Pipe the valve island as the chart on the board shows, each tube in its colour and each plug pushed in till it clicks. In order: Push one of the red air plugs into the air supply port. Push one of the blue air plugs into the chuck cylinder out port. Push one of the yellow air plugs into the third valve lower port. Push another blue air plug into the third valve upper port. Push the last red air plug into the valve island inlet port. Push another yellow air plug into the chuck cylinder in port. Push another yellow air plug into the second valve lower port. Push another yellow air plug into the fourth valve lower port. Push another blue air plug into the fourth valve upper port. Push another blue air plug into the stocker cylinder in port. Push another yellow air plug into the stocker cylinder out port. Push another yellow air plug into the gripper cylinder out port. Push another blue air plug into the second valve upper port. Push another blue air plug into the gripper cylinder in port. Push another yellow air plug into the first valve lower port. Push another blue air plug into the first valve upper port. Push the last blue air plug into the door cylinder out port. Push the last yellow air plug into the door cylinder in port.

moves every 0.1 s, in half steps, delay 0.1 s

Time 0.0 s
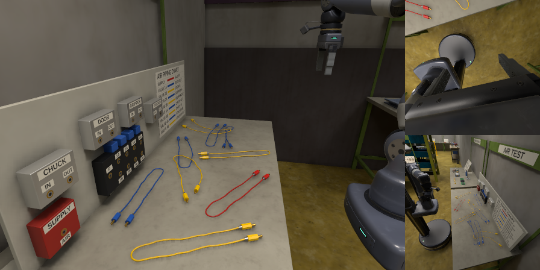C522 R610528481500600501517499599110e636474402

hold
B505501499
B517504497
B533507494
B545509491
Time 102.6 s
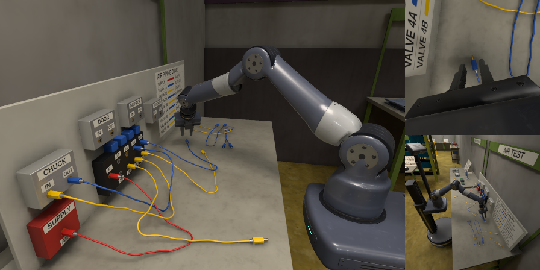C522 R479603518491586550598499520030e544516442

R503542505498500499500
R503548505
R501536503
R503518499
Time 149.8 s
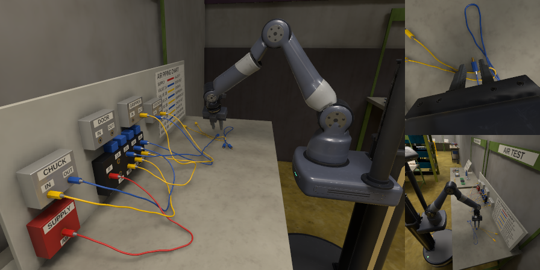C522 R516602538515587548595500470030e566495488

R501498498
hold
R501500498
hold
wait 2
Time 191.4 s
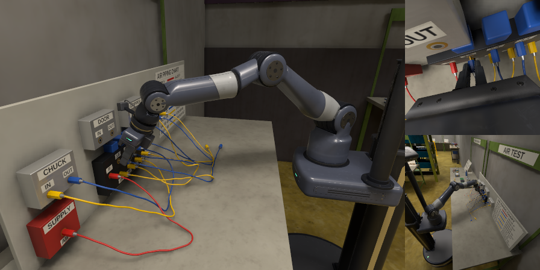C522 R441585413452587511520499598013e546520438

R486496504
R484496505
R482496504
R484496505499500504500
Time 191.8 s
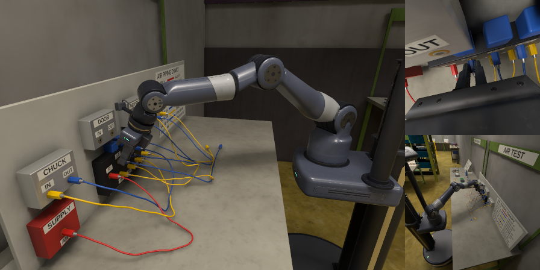C522 R439585414452587511520499598013e545524438

R491496503
R499496502
R506496500
R508496501
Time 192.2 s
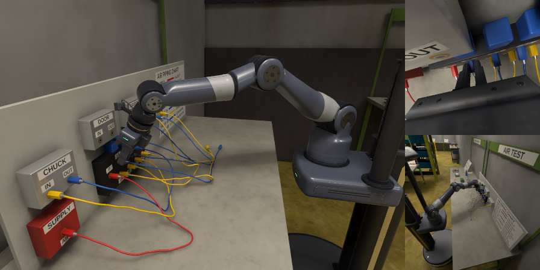C522 R439585414451587510520499598013e545522438

hold
hold
R504496501500500500514
R502496501
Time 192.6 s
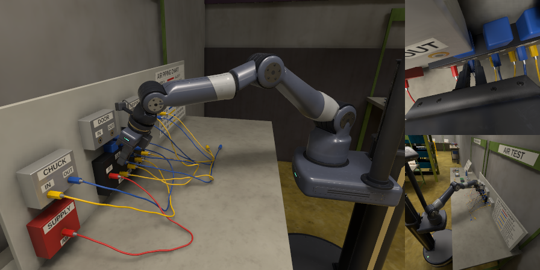C522 R439585413451586510520499598017e546522438

hold
R504494501500500500509
R513480500
R526466498
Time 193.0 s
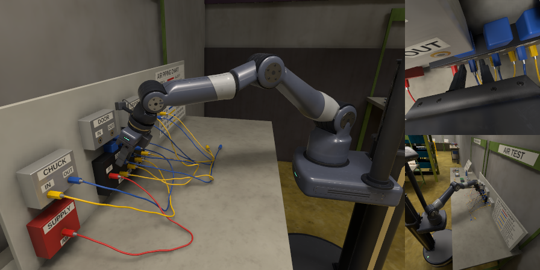C522 R440583413451586510519499598031e546520438

R551464492
R576472485
R597486481
R606500480
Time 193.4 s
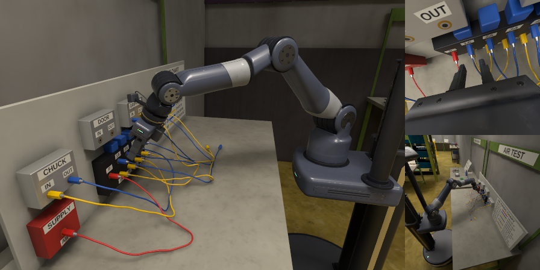C522 R457578410450586510519500598031e557506438

R606504480
R596504483
R573504488
R549502493
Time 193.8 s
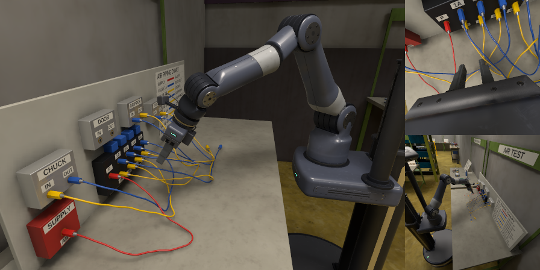C522 R474579406450586510519500598031e570495438

R527500496
hold
hold
hold
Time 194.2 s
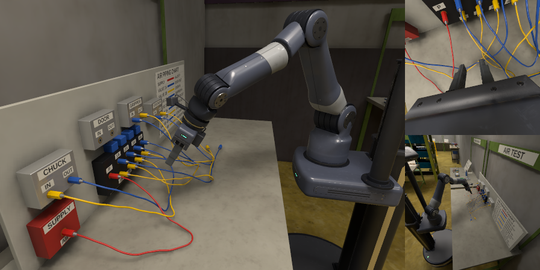C522 R477579406451586510519500598031e572493438

hold
hold
R501498503
R501498504
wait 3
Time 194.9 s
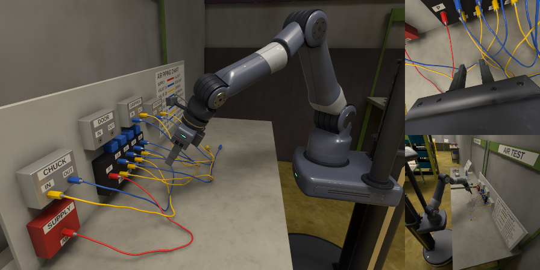C522 R477579406451586510519499598031e572493439

B500503500
B499511500
B497524500
B496537500
B495547500
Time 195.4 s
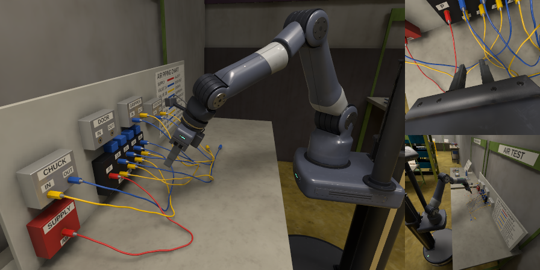C522 R476579397451586510519500598031e571493429

B494554499
B493560499
R503498499 B493562500
B493563500
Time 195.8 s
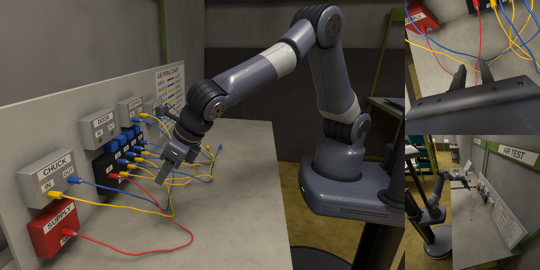C522 R474579375451586510520500598031e568494404

B494561500
B494556500
B495549500
B496538500
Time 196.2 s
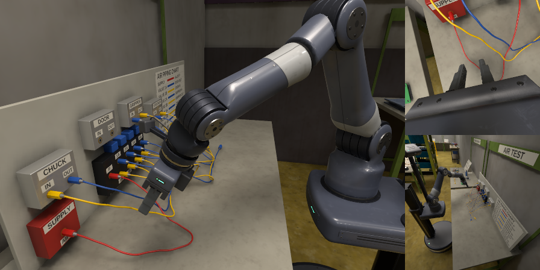C522 R471579349451586510520499598031e566493380

B497527500
B498515499
hold
hold
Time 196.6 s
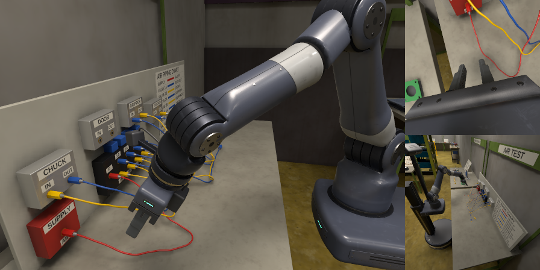C522 R470579340451586511520499598031e566493372

hold
hold
R509502524500506500500
R517504556500514500500
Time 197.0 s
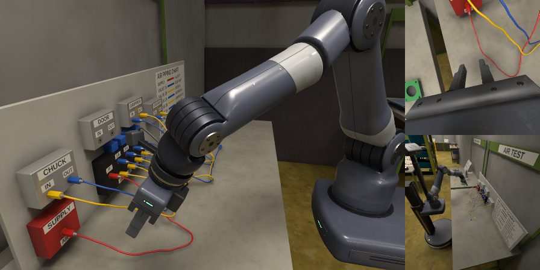C522 R471580342451586511521499598031e566493373

R526506587500524500500
R533508606500530500500
R537510618500534500500
R538510620500534500500
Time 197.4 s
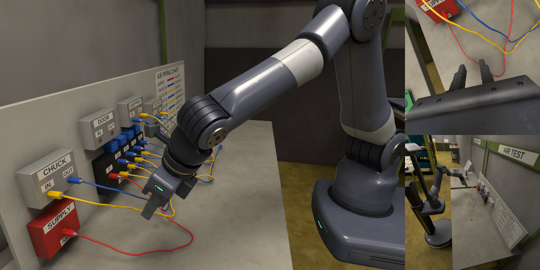C522 R477582363454586521541500591031e570488380

R538510620500534500500
R538510622500534500500
R536512619501534498500
R536512619503534499500
